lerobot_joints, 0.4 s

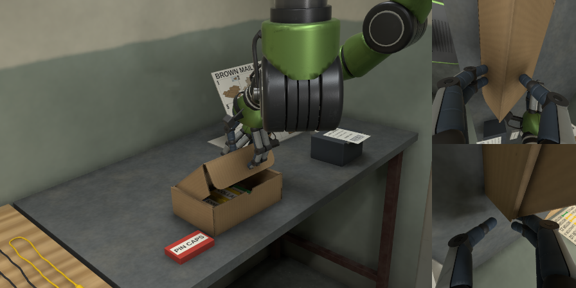R joints -13 14 52 -11 -46 -75, 576 -45 58, 26 60 -76, -29 80 53, 24, tips 0 -21 145, 12 20 147, -12 19 146. L joints -41 -10 95 -45 -54 -117, 433 28 145, 21 2 -98, 97 9 21, 53, tips 0 35 146, 12 -35 147, -12 -35 147. Torso joints 827. Base. Camera -328 653 575, 75 -54 -38, -60 -80 -5
{"right_j1.pos": -13.3, "right_j2.pos": 14.3, "right_j3.pos": 52.5, "right_j4.pos": -11.1, "right_j5.pos": -46.0, "right_j6.pos": -74.6, "right_grip.pos": 19, "right_thumb_x.pos": 0.0, "right_thumb_y.pos": -21.0, "right_thumb_z.pos": 145.3, "right_index_x.pos": 11.5, "right_index_y.pos": 20.3, "right_index_z.pos": 147.2, "right_middle_x.pos": -11.5, "right_middle_y.pos": 19.4, "right_middle_z.pos": 146.2, "left_j1.pos": -40.9, "left_j2.pos": -9.7, "left_j3.pos": 95.4, "left_j4.pos": -45.1, "left_j5.pos": -54.1, "left_j6.pos": -116.8, "left_grip.pos": 42, "left_thumb_x.pos": 0.0, "left_thumb_y.pos": 35.0, "left_thumb_z.pos": 145.6, "left_index_x.pos": 11.5, "left_index_y.pos": -35.1, "left_index_z.pos": 146.8, "left_middle_x.pos": -11.5, "left_middle_y.pos": -34.8, "left_middle_z.pos": 146.6, "t1.pos": 826.8, "forward.pos": 0.0, "left.pos": 0.0, "turn_left.pos": 0.0}

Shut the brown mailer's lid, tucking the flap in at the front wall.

{"right_j1.pos": -13.3, "right_j2.pos": 14.3, "right_j3.pos": 52.4, "right_j4.pos": -11.1, "right_j5.pos": -45.8, "right_j6.pos": -74.6, "right_grip.pos": 19, "right_thumb_x.pos": 0.0, "right_thumb_y.pos": -20.5, "right_thumb_z.pos": 144.9, "right_index_x.pos": 11.5, "right_index_y.pos": 20.1, "right_index_z.pos": 147.3, "right_middle_x.pos": -11.5, "right_middle_y.pos": 19.5, "right_middle_z.pos": 146.2, "left_j1.pos": -45.7, "left_j2.pos": -11.0, "left_j3.pos": 87.6, "left_j4.pos": -62.4, "left_j5.pos": -49.8, "left_j6.pos": -97.7, "left_grip.pos": 41, "left_thumb_x.pos": 0.0, "left_thumb_y.pos": 34.5, "left_thumb_z.pos": 145.7, "left_index_x.pos": 11.5, "left_index_y.pos": -33.2, "left_index_z.pos": 146.5, "left_middle_x.pos": -11.5, "left_middle_y.pos": -33.1, "left_middle_z.pos": 146.8, "t1.pos": 826.7, "forward.pos": 0.0, "left.pos": 0.0, "turn_left.pos": 0.0}
